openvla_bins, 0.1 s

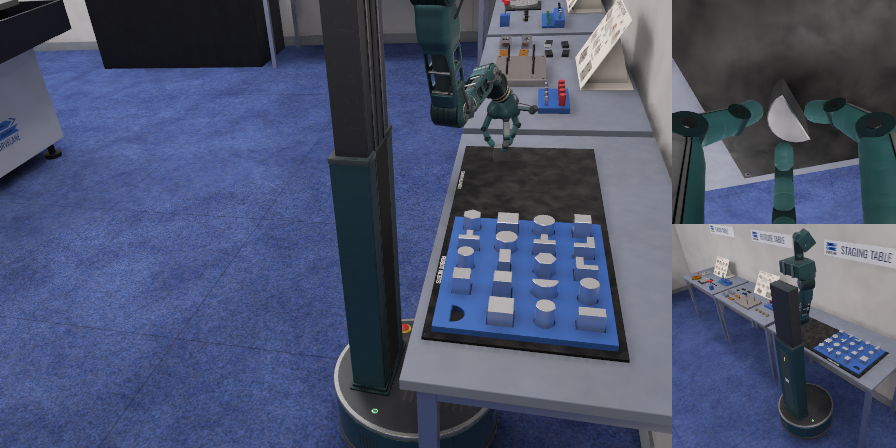R 518 -253 1923, 10 85 51, -87 33 -38, 43, tips 0 -30 152, 26 15 152, -26 15 153. Base. Camera 1708, -10 -85 -51

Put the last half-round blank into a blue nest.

128 131 129 128 128 128 75 128 128 128 128 128 128 128 128 128 128 128 128
